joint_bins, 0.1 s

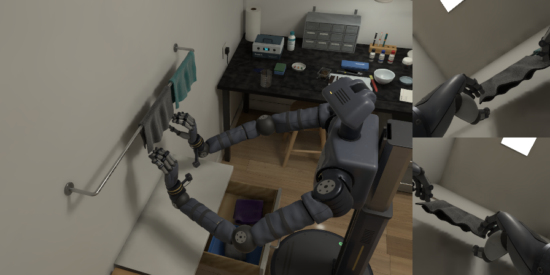R joints 70 -1 -81 34 -110 -81 156, 725 34 479, 78 28 56, -58 -1 82, 34, tips 14 22 124, 21 71 125, 4 71 125, -13 72 122, -27 73 109. L joints 58 29 -58 60 -119 -74 160, 715 225 489, 81 -10 57, 57 1 -82, 33, tips 14 -23 124, 21 -71 125, 4 -71 125, -13 -72 122, -28 -73 110. Torso joints 633. Base. Camera 159 1063 1458, 28 -68 -68, -94 -33 -6

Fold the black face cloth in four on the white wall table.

130 129 129 130 129 131 127 90 128 128 128 128 128 128 128 128 128 128 128 128 128 128 128 130 128 128 128 129 131 128 88 128 128 128 128 128 128 128 128 128 128 128 128 128 128 128 128 128 128 128
